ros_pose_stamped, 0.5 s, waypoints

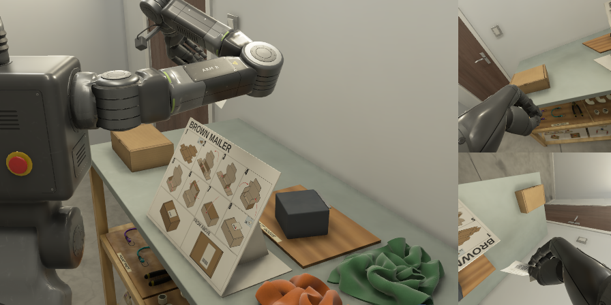R 430 -344 1213, 8 -72 -69, 79 47 -39, 0, tips 16 43 124, 21 54 125, 5 49 124, -12 47 122, -27 49 109. L 535 104 970, -9 -28 -96, -71 69 -14, 0, tips 13 -40 123, 22 -49 125, 4 -49 125, -13 -51 122, -28 -53 109. Base. Camera -972 -466 1571, 92 3 -39, 3 -100 -1
right_pose: {position: {x: 0.4304, y: -0.3441, z: 1.2130}, orientation: {x: 0.393, y: 0.832, z: -0.333, w: 0.207}}
right_gripper: {position: 0.0000}
right_thumb: {thumb_x: 0.0155, thumb_y: 0.0432, thumb_z: 0.1236}
right_index: {index_x: 0.0213, index_y: 0.0536, index_z: 0.1253}
right_middle: {middle_x: 0.0045, middle_y: 0.0490, middle_z: 0.1244}
right_ring: {ring_x: -0.0123, ring_y: 0.0469, ring_z: 0.1220}
right_little: {little_x: -0.0272, little_y: 0.0493, little_z: 0.1093}
left_pose: {position: {x: 0.5350, y: 0.1045, z: 0.9701}, orientation: {x: 0.379, y: -0.913, z: 0.114, w: 0.095}}
left_gripper: {position: 0.0000}
left_thumb: {thumb_x: 0.0133, thumb_y: -0.0403, thumb_z: 0.1232}
left_index: {index_x: 0.0221, index_y: -0.0486, index_z: 0.1250}
left_middle: {middle_x: 0.0044, middle_y: -0.0495, middle_z: 0.1253}
left_ring: {ring_x: -0.0127, ring_y: -0.0511, ring_z: 0.1218}
left_little: {little_x: -0.0276, little_y: -0.0531, little_z: 0.1094}
base: {forward: 0.0000, left: 0.0000, turn_left: 0.000}

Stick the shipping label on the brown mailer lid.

right_pose: {position: {x: 0.4634, y: -0.2706, z: 1.2200}, orientation: {x: 0.242, y: 0.864, z: -0.349, w: 0.272}}
right_thumb: {thumb_x: 0.0144, thumb_y: 0.0487, thumb_z: 0.1217}
right_index: {index_x: 0.0203, index_y: 0.0486, index_z: 0.1233}
right_middle: {middle_x: 0.0044, middle_y: 0.0463, middle_z: 0.1234}
right_ring: {ring_x: -0.0123, ring_y: 0.0468, ring_z: 0.1220}
right_little: {little_x: -0.0273, little_y: 0.0499, little_z: 0.1092}
left_pose: {position: {x: 0.5352, y: 0.1053, z: 0.9708}, orientation: {x: 0.379, y: -0.913, z: 0.114, w: 0.095}}
left_gripper: {position: 0.0001}
left_thumb: {thumb_x: 0.0138, thumb_y: -0.0426, thumb_z: 0.1221}
left_index: {index_x: 0.0219, index_y: -0.0515, index_z: 0.1250}
left_middle: {middle_x: 0.0044, middle_y: -0.0489, middle_z: 0.1242}
left_ring: {ring_x: -0.0127, ring_y: -0.0513, ring_z: 0.1218}
left_little: {little_x: -0.0276, little_y: -0.0534, little_z: 0.1094}
base: {forward: 0.0000, left: -0.0001, turn_left: 0.000}
